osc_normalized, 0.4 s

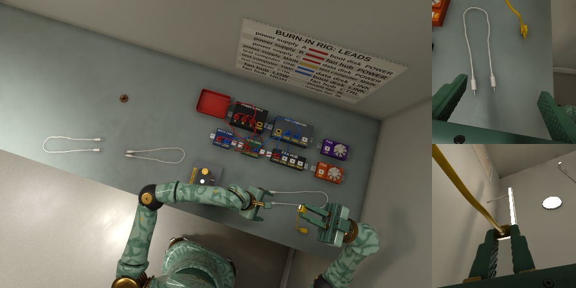R 582 -139 479, -2 96 28, -99 -6 14, 17. L 562 -88 161, 12 -63 -77, -99 -4 -12, 90. Base. Camera 510 105 1272, 17 7 -98, 42 -91 1

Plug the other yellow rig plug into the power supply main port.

[0.006, -0.039, 0.126, 0.012, 0.006, 0.002, 0.99, -0.008, -0.051, -0.305, 0.318, 0.173, 0.111, -0.64, 0.000, 0.000, 0.000]
